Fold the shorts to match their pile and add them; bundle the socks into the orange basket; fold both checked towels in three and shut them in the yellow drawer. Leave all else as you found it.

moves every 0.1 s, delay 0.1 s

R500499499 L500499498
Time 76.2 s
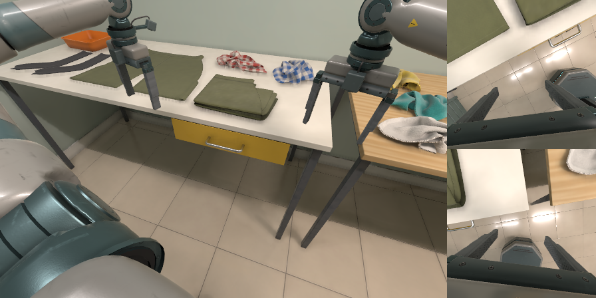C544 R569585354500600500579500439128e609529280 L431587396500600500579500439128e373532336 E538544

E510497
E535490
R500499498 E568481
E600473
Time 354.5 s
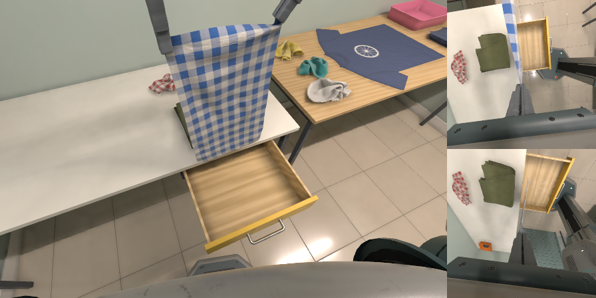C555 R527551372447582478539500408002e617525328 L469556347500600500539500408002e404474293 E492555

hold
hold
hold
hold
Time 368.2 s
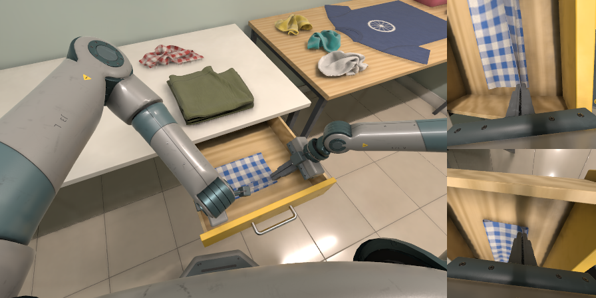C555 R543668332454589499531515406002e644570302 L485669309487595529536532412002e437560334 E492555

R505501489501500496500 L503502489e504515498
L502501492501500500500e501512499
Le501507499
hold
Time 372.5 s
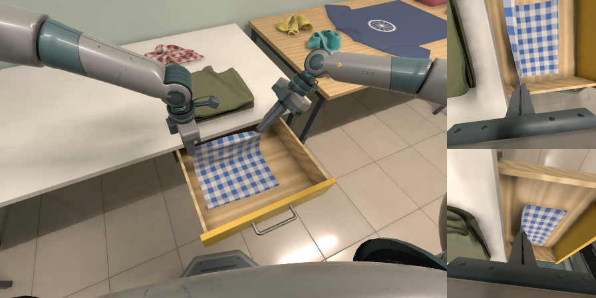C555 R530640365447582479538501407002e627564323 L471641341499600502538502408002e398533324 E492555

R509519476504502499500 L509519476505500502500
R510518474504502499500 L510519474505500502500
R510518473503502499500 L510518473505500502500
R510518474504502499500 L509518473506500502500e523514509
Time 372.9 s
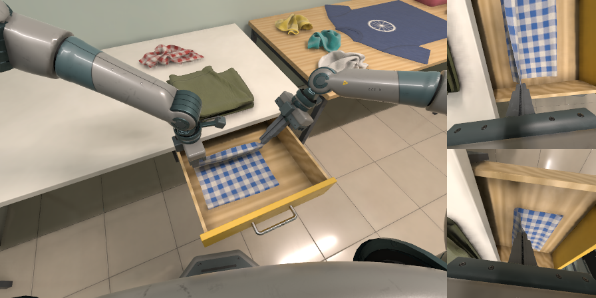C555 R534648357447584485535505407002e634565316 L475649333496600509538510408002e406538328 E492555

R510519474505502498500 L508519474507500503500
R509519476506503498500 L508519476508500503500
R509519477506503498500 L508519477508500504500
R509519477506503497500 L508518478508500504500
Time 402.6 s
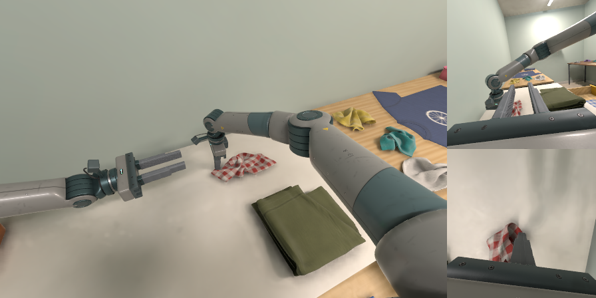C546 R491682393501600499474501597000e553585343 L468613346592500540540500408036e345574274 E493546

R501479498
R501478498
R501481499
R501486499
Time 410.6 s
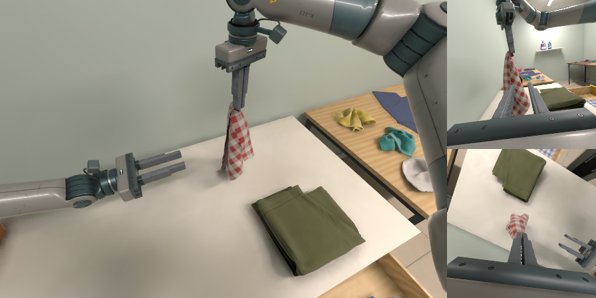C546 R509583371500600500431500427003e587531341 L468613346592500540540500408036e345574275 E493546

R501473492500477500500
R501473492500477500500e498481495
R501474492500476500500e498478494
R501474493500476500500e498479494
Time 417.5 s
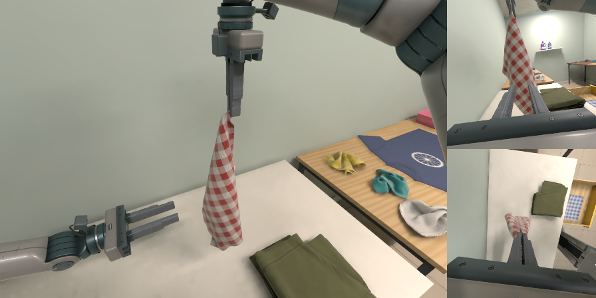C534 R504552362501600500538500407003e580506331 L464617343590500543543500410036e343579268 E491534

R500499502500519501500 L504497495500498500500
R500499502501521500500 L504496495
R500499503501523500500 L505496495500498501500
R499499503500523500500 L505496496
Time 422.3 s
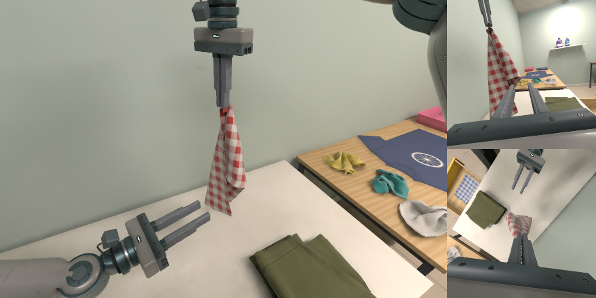C534 R497552375501600500418501557003e565491323 L485607336580501560560500420036e351589276 E491534

hold
hold
hold
hold
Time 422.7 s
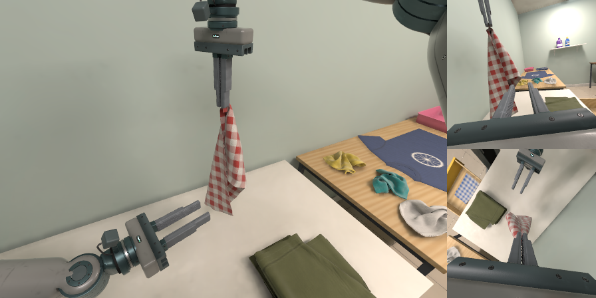C534 R497552375501600500418501557003e565491323 L485607336580501560560500420036e351589276 E491534

hold
hold
hold
hold
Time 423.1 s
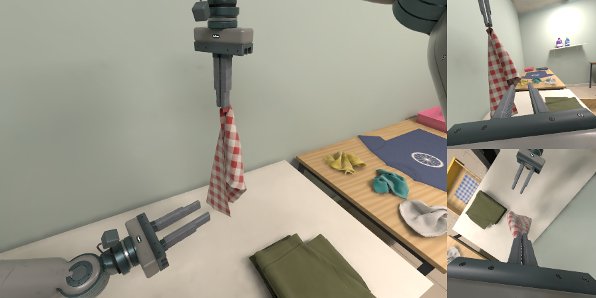C534 R497552375501600500418501557003e565491323 L485607336580501560560500420036e351589276 E491534

hold
hold
hold
hold
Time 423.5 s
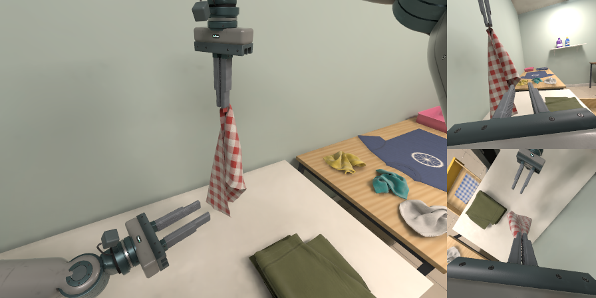C534 R497552375501600500418501557003e565491323 L485607336580501560560500420036e351589276 E491534

hold
hold
hold
hold
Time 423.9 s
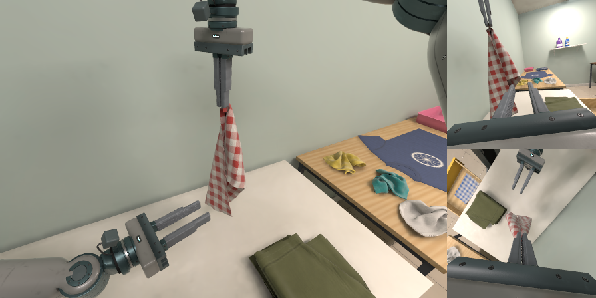C534 R497552375501600500418501557003e565491323 L485607336580501560560500420036e351589276 E491534

hold
hold
hold
hold
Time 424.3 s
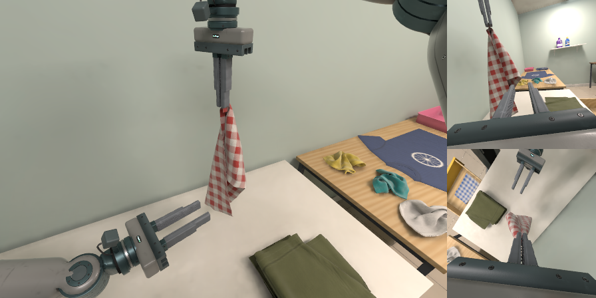C534 R497552375501600500418501557003e565491323 L485607336580501560560500420036e351589276 E491534

hold
hold
hold
hold
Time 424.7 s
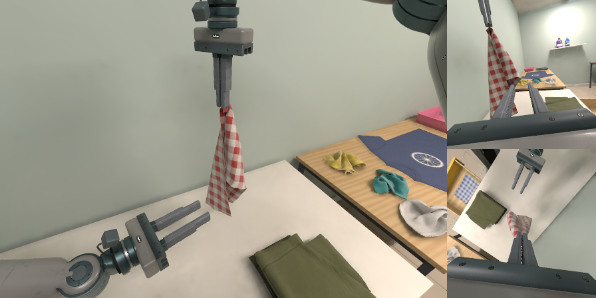C534 R497552375501600500418501557003e565491323 L485607336580501560560500420036e351589276 E491534

hold
hold
hold
hold
hold
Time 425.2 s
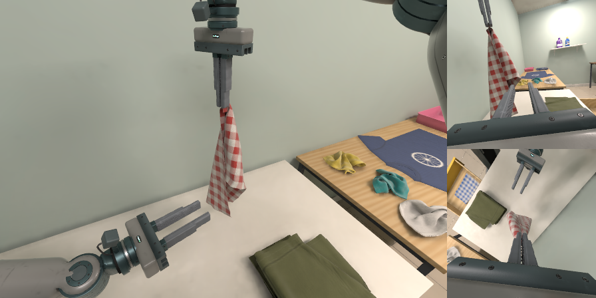C534 R497552375501600500418501557003e565491323 L485607336580501560560500420036e351589276 E491534

hold
hold
hold
hold
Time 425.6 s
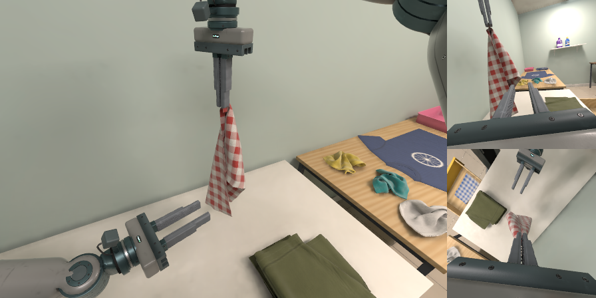C534 R497552375501600500418501557003e565491323 L485607336580501560560500420036e351589276 E491534

hold
R502498499500502500500 L500500499498500498500
R502497499500503500500 L499501499495499495500
R501496498500505500500 L498502500492499491500
R501495498501507500500 L497502500489499488500
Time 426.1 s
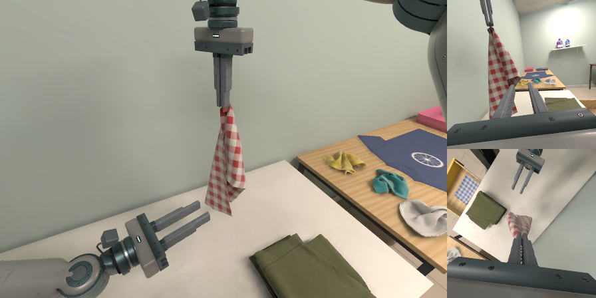C534 R497552375501600500419501559003e565490323 L485608336580500561560495421036e351591274 E491534

R501494498501509500500 L495503499487499486500
R502493499501510500500 L494503499485498484500
R501492499500510501500 L494504500484498483500
R501492499500510501500 L495505500484498483500
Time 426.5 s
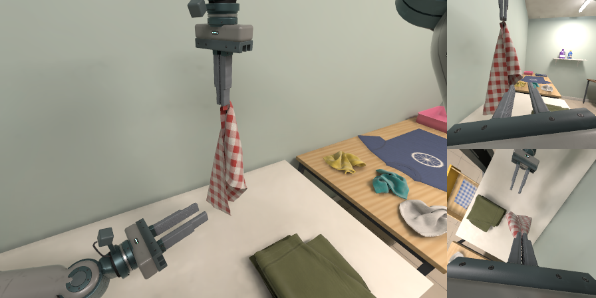C534 R497550375501600500425500566003e565489322 L483609336579497562559475423036e350596270 E491534

R501493499500510500500 L495505501484498483500
R502493499500511500500e493496496 L496505501484498483500
R502493498500511500500 L496505501484498482500
R501493498500511500500 L497505500484498482500
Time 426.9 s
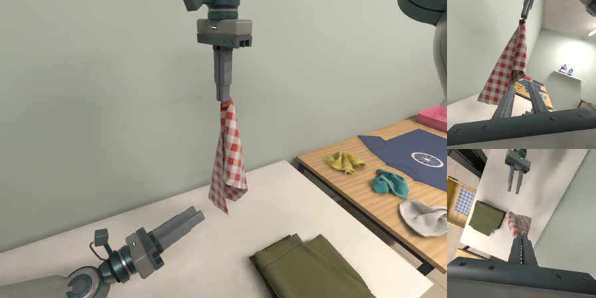C534 R497548375500600500435500576003e563487320 L481611336576493565552446434036e351606263 E491534

R501493498500510500500 L497505500484498482500
R501493499500510500500 L497506501484498483500
R502493499500510500500 L498507502483498483500
R502493499501510500500 L499507502483498483500
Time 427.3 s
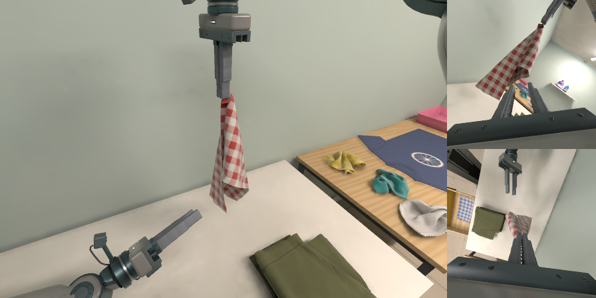C534 R497545375500600500445500583003e562485319 L479613337572490568539424448036e353613258 E491534

R502492499501510500500 L500506501485499482500
R501492499500511500500 L500506501486500481500
R501492498500511500500 L500506501487500480500
R501493499500511500500 L500506501487500480500
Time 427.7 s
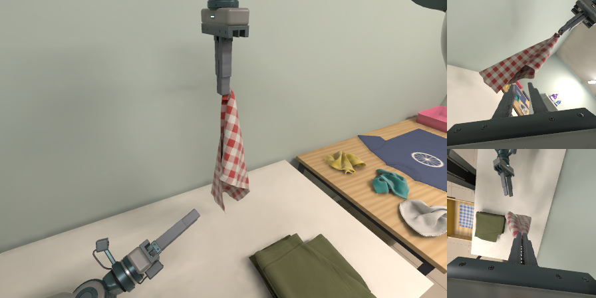C534 R497543375500600500456500590003e561484318 L479615338569487571521409464036e356620253 E491534

R501493499500510500500 L501506501487500480500e516529479
R501493499500510500500 L501506501487500480500e518528480
R502493499500510500500 L501507502487500480500e518527480
R502493498500511500500 L501507502487500481500e519526481
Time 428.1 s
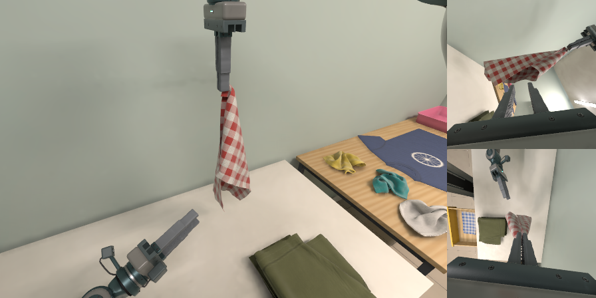C534 R497541375500600500466500594003e560483317 L479618339566483573501403477036e361628247 E491534

R502493498500511500500 L501507502487500481500e520525481
R501492498500511500500 L501508503487500480500e520524482
R501492499501510500500 L500508503487500480500e521523482
R501492499501510500500 L501508503487501480500
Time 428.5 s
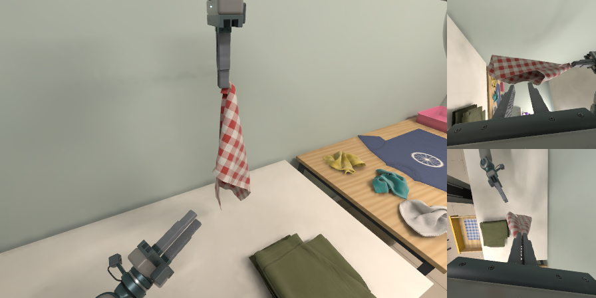C534 R497539375500600500480500598003e558482316 L479621340561479576474403495036e369638239 E491534

R501493499500510500500 L500508503486500480500
R501493498500510500500 L501508503487500480500
R501493499500511500500 L501507502488501480500
R502493499500511500500 L501508502489502480500
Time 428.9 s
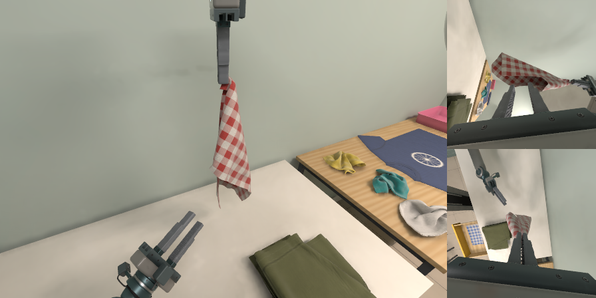C534 R497537375501600500492500600003e557481315 L479624341557478579452413510036e376645233 E491534

R502493499500511500500 L501508503489503479500
R501493498500510500500 L502508503490504478500
R501493498500510500500 L502508503490504478500
R501492499500511500500 L502508503490504479500
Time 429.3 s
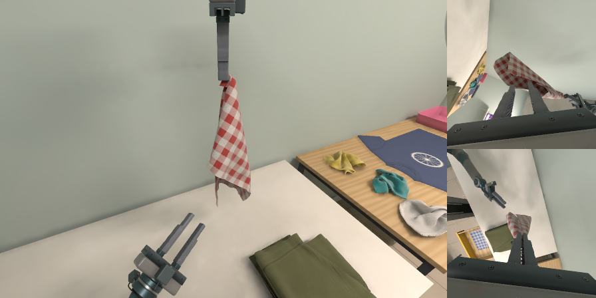C534 R497534375501600500505500600003e555480314 L479627343554474580432430522036e385651227 E491534

R501492499500511500500 L501507504490504479500
R501493499500511500500 L501507504490504478500
R501493498501510500500 L501508504490504478500
R501493498501510500500 L502508504490504478500
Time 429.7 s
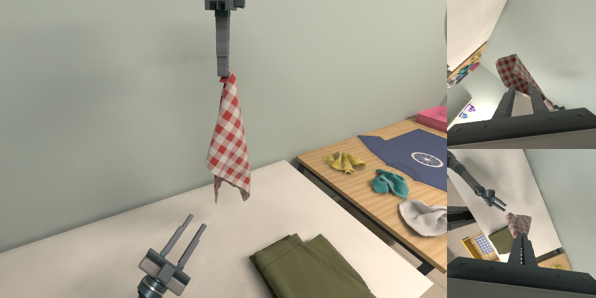C534 R497532375501600500518500598003e554479313 L479630344550470581418453533036e384651231 E491534

R501492498500511500500 L502509504490504479500
R501493499500511500500 L503508505490504479500
R501493499500510500500 L502508505491504480500
R501494499500509500500 L502507505492503482500
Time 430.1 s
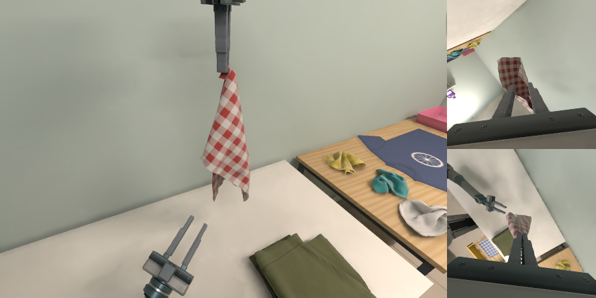C534 R497530375501600500530500595003e553478312 L480633346546467582411479541036e386651235 E491534

R501495498500507500500 L501506503493503485500
R501496498500505500500 L502504502495502489500
R501497498500503500500 L501502501497501494500
hold
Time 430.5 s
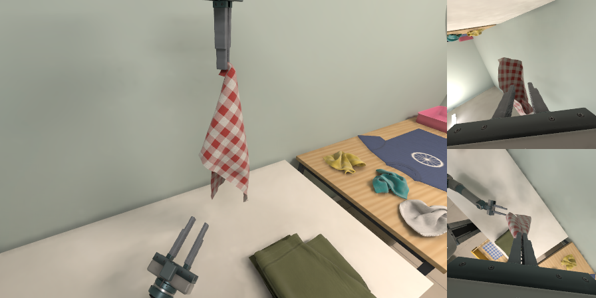C534 R497528375501600500538500592003e552478312 L480635348543466584411498545036e387652236 E491534

hold
L501499499500500500500
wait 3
R501500498
hold
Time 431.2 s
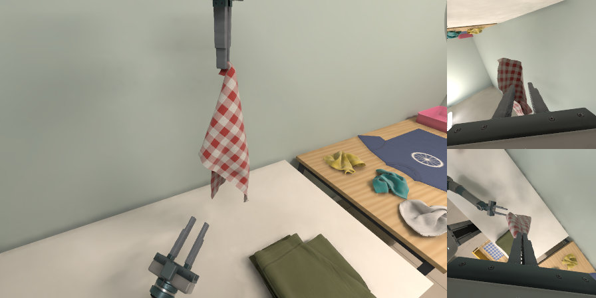C534 R497528375501600500539500592003e552478312 L480635348542466584411500545036e387652236 E491534

hold
R501499498
hold
hold
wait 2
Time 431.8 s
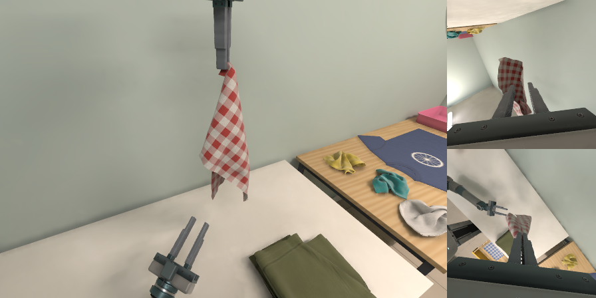C534 R497528375501600500539500592003e552478311 L480635348542466584411500545036e387652236 E491534

L503498501500499500500
L506497504500498500500
L510495507501496499500
L512493511501494499500
L514492514502492499500
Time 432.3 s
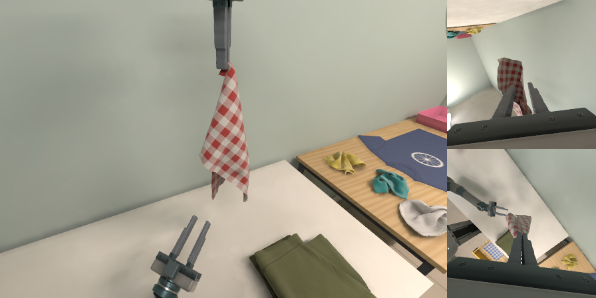C534 R497528375501600500539500592003e552478311 L481635349541466585410500543036e390653236 E491534

L515491516502491500500
L513491518502492500500e535512510
L512490518501493499500e531509512
L510490520500494499500
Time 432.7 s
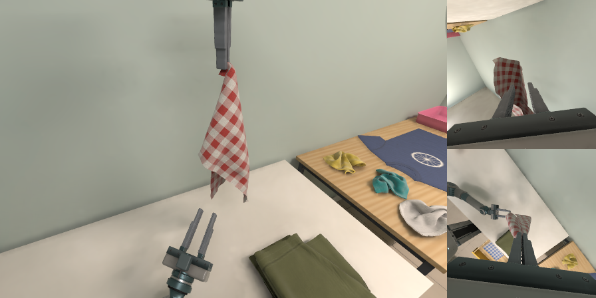C534 R497528375501600500539500592003e552478311 L486632356531463587406500533036e405659239 E491534

L509490520
L507490520500497500500
L505491518
L504492515
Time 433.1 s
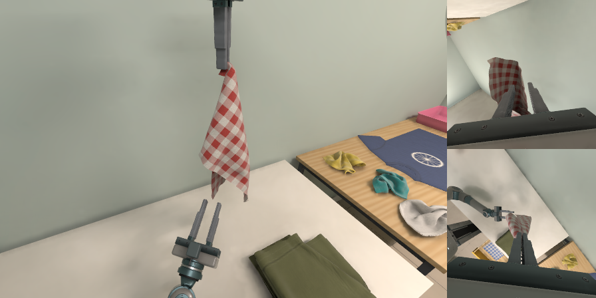C534 R497528375501600500539500592003e552478311 L489629363526463589404500529036e412660244 E491534

L502494511500499500500
L501496507
hold
hold
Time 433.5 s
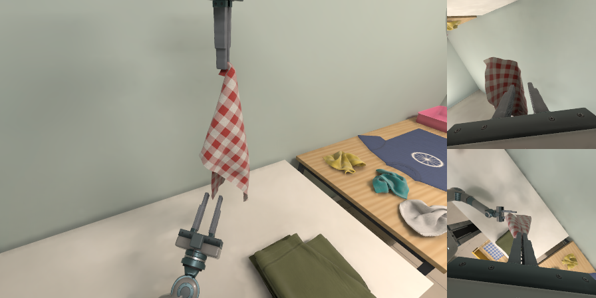C534 R497528375501600500539500592003e552478311 L490627367526463589404500528036e414660246 E491534

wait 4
L499500498
hold
R500499498
hold
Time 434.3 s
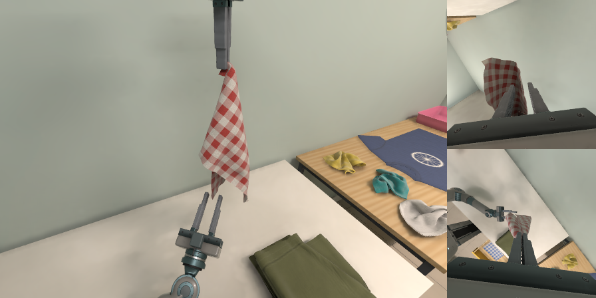C534 R497528375501600500539500592003e552478311 L490627367525463589404500528036e414660246 E491534

hold
L500499499500500500491
L500499500
hold
hold
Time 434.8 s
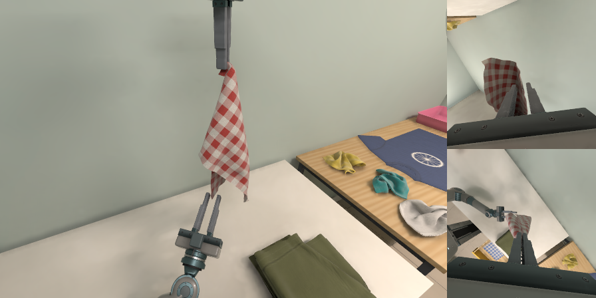C534 R497528375501600500539500592003e552478311 L490627367525463589404500528027e414660246 E491534

L501498499500500500491
hold
L501499499
hold
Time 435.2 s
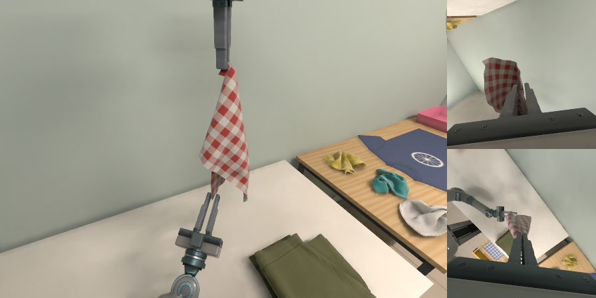C534 R497528375501600500539500592003e552478311 L490627367525463589404500528018e414660246 E491534

L500499500500500500491
hold
L500499500500500500492
hold
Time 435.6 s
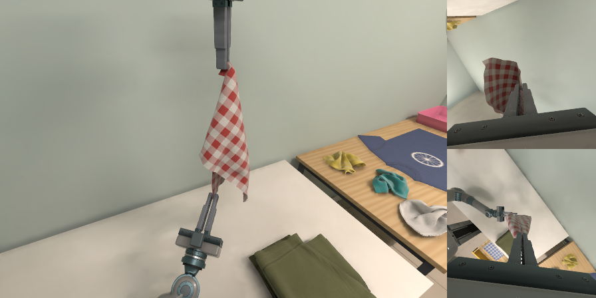C534 R497528375501600500539500592003e552478311 L490627367525463589404500528002e414660246 E491534

hold
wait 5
R503500499500497500500 L498497498499502501500
R506501500500493500500 L494494497497504502500
R510504501500488500500 L490489495495508504500
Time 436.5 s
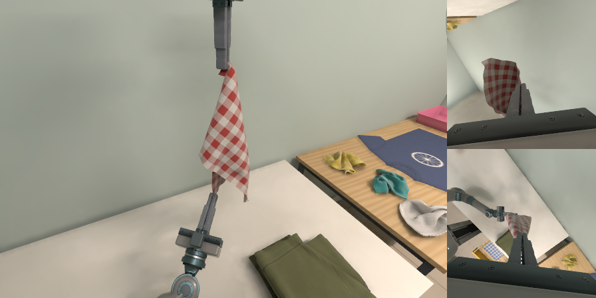C534 R498529375501600500537500593003e552478312 L489627367527464589404500529002e413660245 E491534

R512505503500484500500 L487485493493511505500
R515507504500481500500 L484481491492513506500
R517509504500478501500 L483479490491515507500
R518510505500477500500 L483480490490516507500
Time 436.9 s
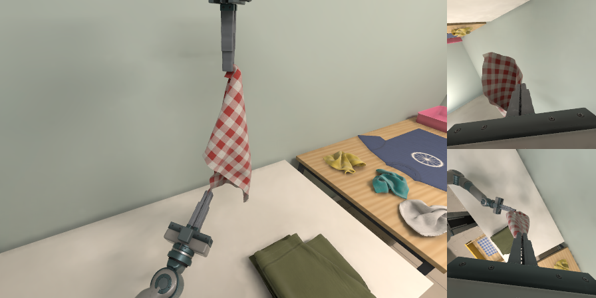C534 R502531377500600500519500598003e558479314 L485622365539473588408498540002e395653249 E491534

R518511505500476500500e517508507 L484480490489517507500
R519511505500477500500e516508507 L486480490489517507500
R519511504500477501500 L486479490489517508500e431418538
R519511504500477500500 L487479491489517508500e439412536
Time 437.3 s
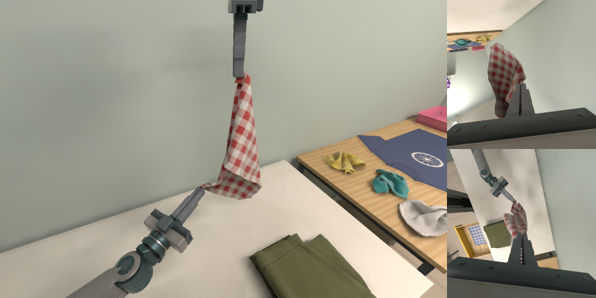C534 R507534378500600500494500600003e563481315 L480616362555486582417497555002e374636258 E491534

R519511504500476500500 L488480492489516508500e448411531
R517511504500478500500 L491481493489515507500
R516511503500480501500 L494482494491513507500
R515510503500482502500 L496482494492511507500
